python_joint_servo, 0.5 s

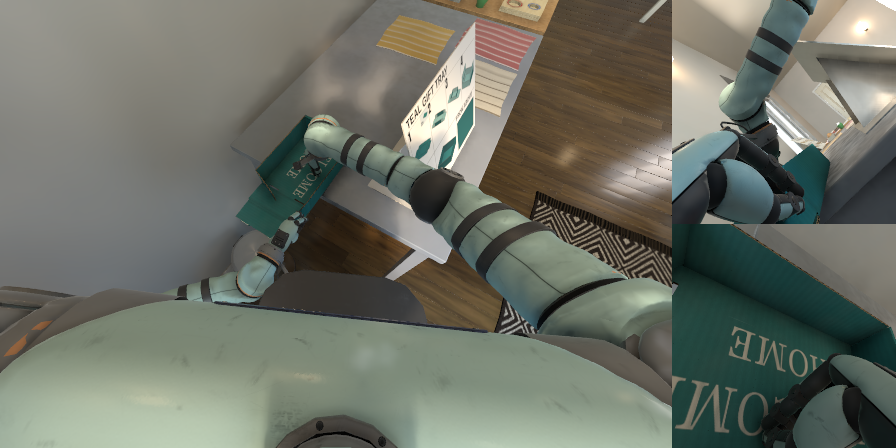R joints 65 -3 -60 45 60 -71 49, 505 116 812, -21 -12 -97, 83 50 -24, 0, tips 11 30 103, 18 36 103, 4 39 103. L joints -3 46 -58 118 -70 -49 120, 325 125 837, 69 -26 -67, -63 24 -74, 0, tips 13 -36 104, 18 -44 105, 4 -41 105. Torso joints 296. Base. Head 6 63. Camera 89 8 1400, 39 4 -92, 10 -100 -1
right.servo_j([1.134, -0.058, -1.046, 0.789, 1.055, -1.236, 0.851])
right.gripper.move(0.000)
right.move_thumb(0.011, 0.030, 0.103)
right.move_index(0.018, 0.036, 0.103)
right.move_middle(0.004, 0.039, 0.103)
left.servo_j([-0.051, 0.800, -1.021, 2.067, -1.220, -0.860, 2.090])
left.gripper.move(0.000)
left.move_thumb(0.013, -0.036, 0.104)
left.move_index(0.018, -0.044, 0.105)
left.move_middle(0.004, -0.041, 0.105)
torso.move(0.296)
base.move(0.000, 0.000, 0.000)
head.move(0.099, 1.100)

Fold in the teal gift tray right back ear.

right.servo_j([1.128, -0.060, -1.051, 0.783, 1.050, -1.228, 0.846])
right.move_thumb(0.012, 0.031, 0.102)
right.move_index(0.018, 0.040, 0.104)
right.move_middle(0.003, 0.041, 0.104)
left.servo_j([0.004, 0.917, -0.997, 2.009, -1.343, -0.820, 2.327])
left.move_thumb(0.013, -0.039, 0.103)
left.move_index(0.018, -0.042, 0.105)
left.move_middle(0.004, -0.040, 0.105)
